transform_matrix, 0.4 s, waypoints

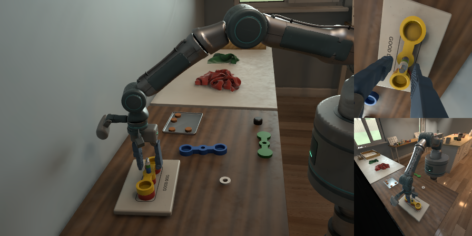R 699 267 83, 1 0 -100, 98 21 1, 47. Base. Camera 233 1086 725, 33 -83 -45, -94 -35 -6
matrix: -0.210 0.978 0.012 0.699 0.978 0.210 -0.005 0.267 -0.007 0.011 -1.000 0.083; gripper: 0.047
base: 0.000 0.000 0.000

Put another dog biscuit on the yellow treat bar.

matrix: 0.139 0.985 0.106 0.724 0.990 -0.141 0.008 0.123 0.023 0.104 -0.994 0.096
